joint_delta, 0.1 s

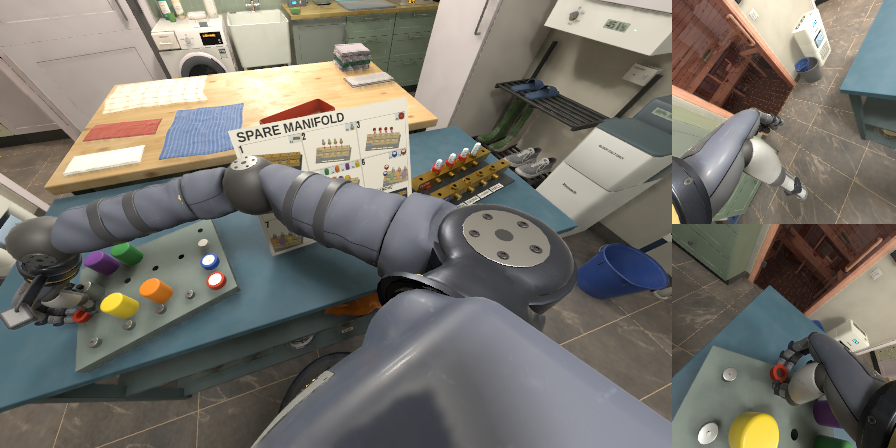R joints 81 -9 -91 56 81 -49 3, 570 219 42, 0 0 -100, 45 89 0, 20, tips 15 30 124, 24 66 125, 6 64 125, -10 40 64, -21 39 58. L joints 58 134 -55 123 97 -54 30, 297 558 239, 0 0 -100, -88 -48 0, 96, tips 15 12 123, 21 -106 124, 4 -106 125, -12 -107 122, -28 -104 102. Torso joints 674. Base. Head -45 52. Camera 103 -53 518, 43 -43 -79, -71 -70 0

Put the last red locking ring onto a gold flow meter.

R510506501513504495507484t502519494i498489497m499491497r500500497l501500497 L501500490505492508504500 T506 B500500500
